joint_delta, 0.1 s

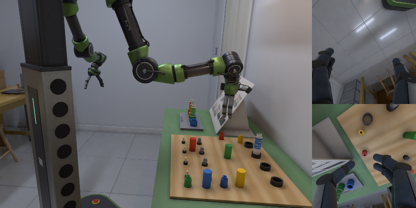R joints 49 14 88 36 -85 116, 460 -552 142, 0 0 -100, -95 -30 0, 40, tips 0 -29 145, 12 28 147, -12 28 147. L joints 41 32 53 -27 -115 -46, 442 593 98, 0 0 -100, -100 0 0, 126, tips 0 75 145, 12 -74 147, -12 -74 147. Torso joints 765. Base. Camera -451 -983 433, 69 68 -26, 70 -71 2

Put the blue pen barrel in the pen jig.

R569562411516482428500t500500500i500500500m500499500 B500500500
